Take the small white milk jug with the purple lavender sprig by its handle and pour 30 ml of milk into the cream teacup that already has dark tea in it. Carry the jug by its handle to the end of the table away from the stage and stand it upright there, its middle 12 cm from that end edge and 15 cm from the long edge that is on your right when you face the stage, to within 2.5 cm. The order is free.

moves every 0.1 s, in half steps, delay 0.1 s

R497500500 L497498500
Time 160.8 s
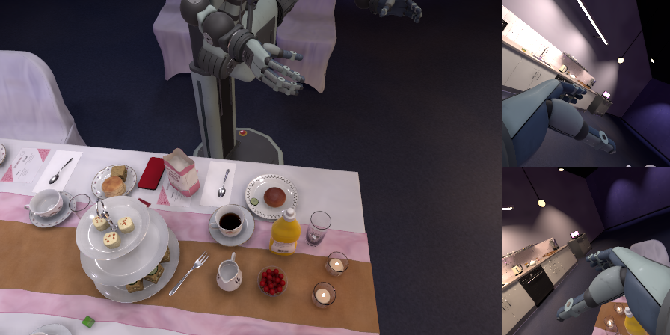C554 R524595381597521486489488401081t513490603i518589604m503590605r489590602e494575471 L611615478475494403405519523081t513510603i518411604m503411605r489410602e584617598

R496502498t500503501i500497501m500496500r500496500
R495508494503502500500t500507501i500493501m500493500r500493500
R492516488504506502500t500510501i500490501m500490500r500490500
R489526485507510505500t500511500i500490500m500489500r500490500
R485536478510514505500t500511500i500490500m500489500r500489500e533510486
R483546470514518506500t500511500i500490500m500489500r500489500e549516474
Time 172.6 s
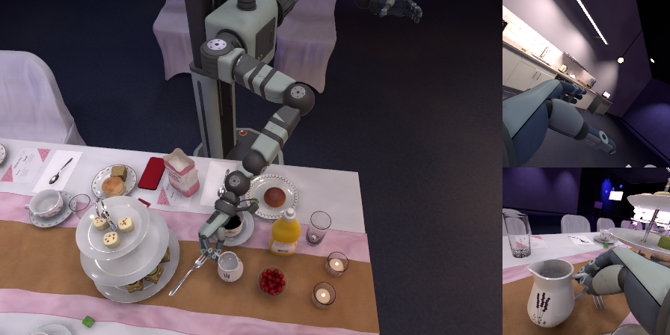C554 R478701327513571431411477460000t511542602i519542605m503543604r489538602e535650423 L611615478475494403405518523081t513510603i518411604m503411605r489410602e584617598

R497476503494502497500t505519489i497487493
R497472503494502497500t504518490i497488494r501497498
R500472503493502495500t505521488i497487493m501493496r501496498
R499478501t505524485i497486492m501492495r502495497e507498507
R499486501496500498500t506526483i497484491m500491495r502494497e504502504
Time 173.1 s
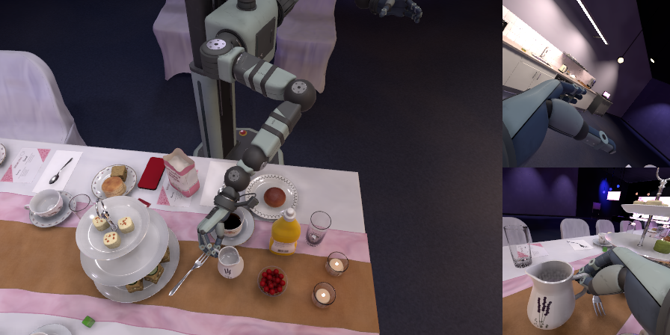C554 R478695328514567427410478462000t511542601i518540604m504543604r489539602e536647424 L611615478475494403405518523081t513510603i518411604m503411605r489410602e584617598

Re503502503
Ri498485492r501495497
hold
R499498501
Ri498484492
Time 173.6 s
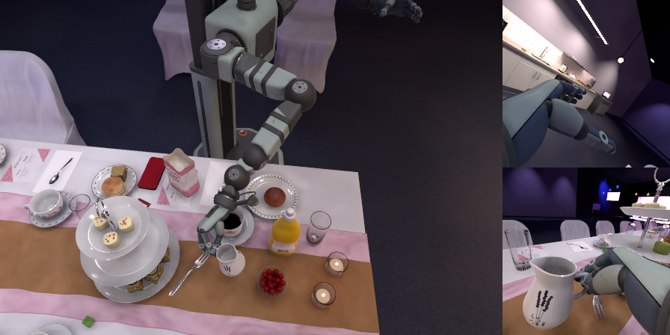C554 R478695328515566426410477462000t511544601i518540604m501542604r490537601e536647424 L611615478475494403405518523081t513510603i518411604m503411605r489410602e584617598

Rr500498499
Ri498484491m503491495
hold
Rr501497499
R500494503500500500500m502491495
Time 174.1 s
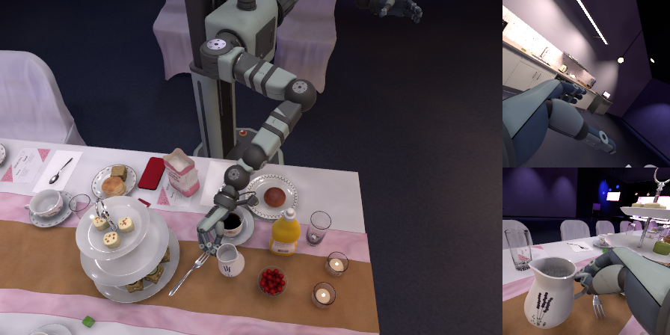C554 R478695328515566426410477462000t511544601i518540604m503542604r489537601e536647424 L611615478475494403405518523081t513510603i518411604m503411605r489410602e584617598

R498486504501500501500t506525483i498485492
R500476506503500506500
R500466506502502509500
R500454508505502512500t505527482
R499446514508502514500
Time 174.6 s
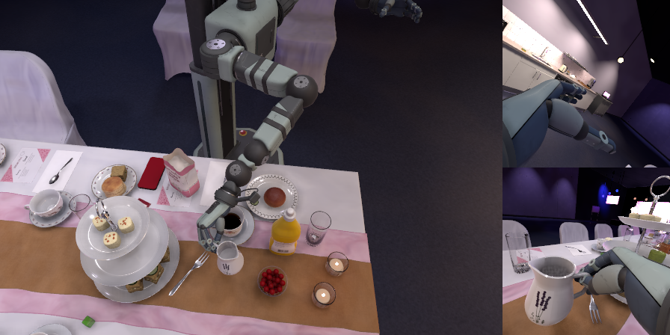C554 R478689328511568427411474462000t512543601i518540604m506543604r490537601e537644425 L611615478475494403405518523081t513510603i518411604m503411605r489410602e584617598

R498442524509502519500
R493446534510502520500t505527481e516482529
R488454546512504522500e517488533
R484466556515504522500
R479476568516504523500t504527481
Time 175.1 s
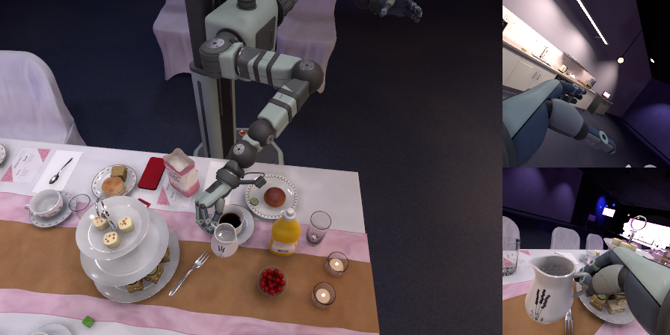C554 R476677337496575434416462461000t512543601i518540604m506543604r490536601e540637432 L611615478475494403405518523081t513510603i518411604m503411605r489410602e584616598

R476484577517504525500
R474490581517506525500i498486493
R474492578517506525500
R477496573517506522500
R480502561517504522500i498485492e514520539
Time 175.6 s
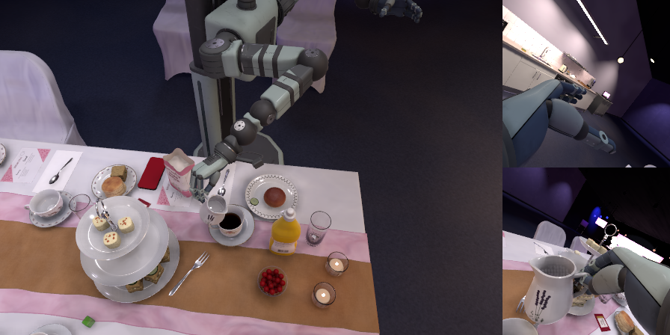C554 R469673357475581447424450458000t512543601i518540604m506543604r490536601e545636444 L611615478475494403405518523081t513510603i518411604m503411605r489410602e584616598

R487506548517504522500e511522533
R491510535516502520500t504528480e501474521
R498514521515502519500i498486492r500499500e495450510
R504518510515500519500r500501501e494468503
R506520503513500518500i498486493e499488501
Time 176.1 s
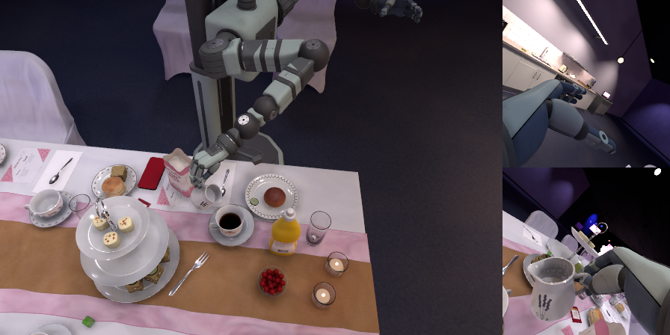C554 R467676368458582460434443452000t512543601i518540604m506543604r490534600e546633451 L611615478475494403405519523081t513510603i518411604m503411605r489410602e584617598

R507520502512500516500e497496497
R506514500511500515500e499498496 L499498501
R503512503509500510500e499500496
R501508501507500507500e499498496
R500506500e497496494
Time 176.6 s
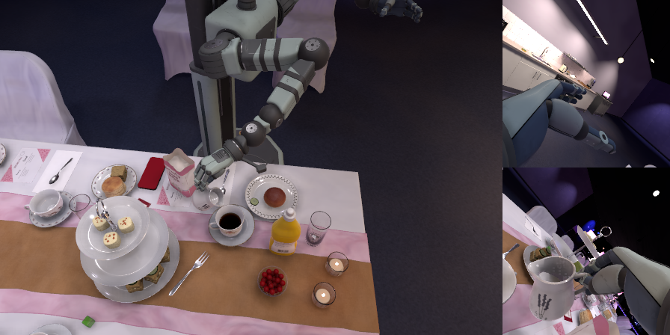C554 R468680369448579468442440446000t512543601i518540604m506543604r490535601e546631451 L611615478475494403405518523081t513510603i518411604m503411605r489410602e584617598

R500502500501500501500t504528479e497496497
Re499498499
hold
hold
hold
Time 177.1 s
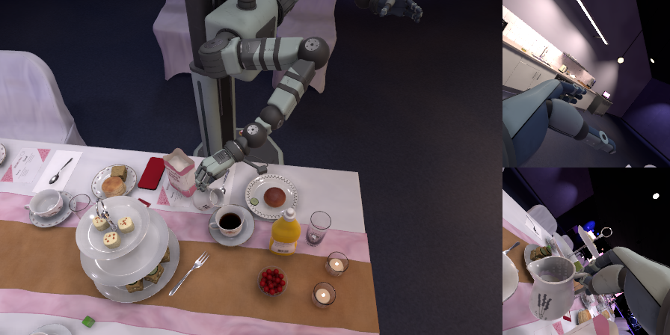C554 R468681368446579469442439445000t512543601i518540604m506543604r490535601e546630450 L611615478475494403405518523081t513510603i518411604m503411605r489410602e584616598

Rr500501500
hold
Ri498486493
Rr499501501
Rt504529479r499502501
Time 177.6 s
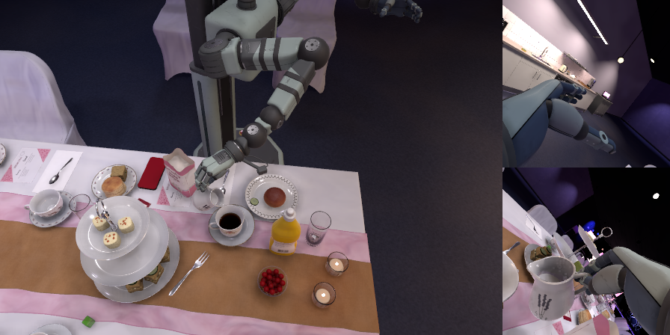C554 R468681368446579469442439445000t512543601i518540604m506543604r491535601e546630450 L611615478475494403405518523081t513510603i518411604m503411605r489410602e584617598

Rr500501501
hold
hold
hold
Ri498487493
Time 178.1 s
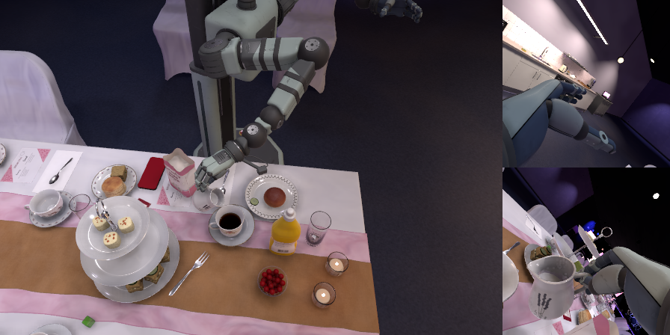C554 R468681368446579469442439445000t512543601i518540604m506543604r490536602e546630450 L611615478475494403405518523081t513510603i518411604m503411605r489410602e584617598

hold
hold
Rt504529478
hold
Ri498488494
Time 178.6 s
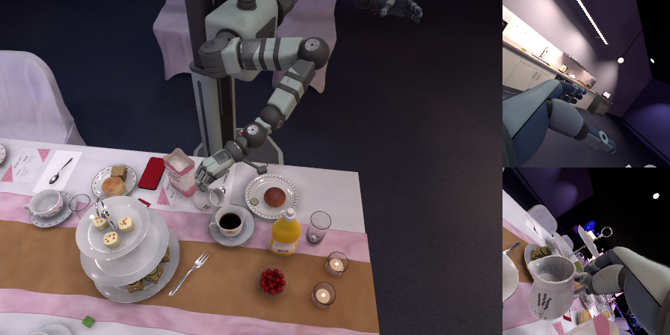C554 R468681368446579469442439445000t512543601i518540604m506543604r490536602e546630450 L611615478475494403405518523081t513510603i518411604m503411605r489410602e584617598

hold
hold
hold
hold
hold
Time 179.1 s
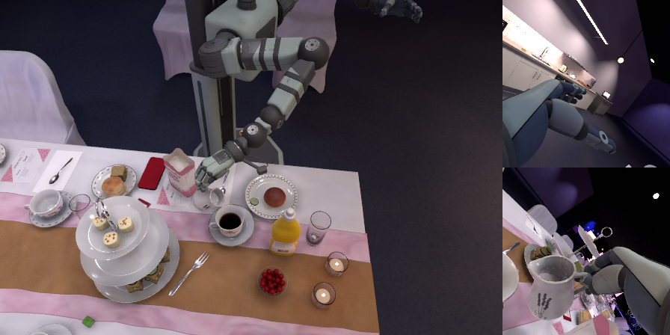C554 R468681368446579469442439445000t512543601i518540604m506543604r490536602e546630450 L611615478475494403405518523081t513510603i518411604m503411605r489410602e584617598

hold
hold
hold
hold
hold
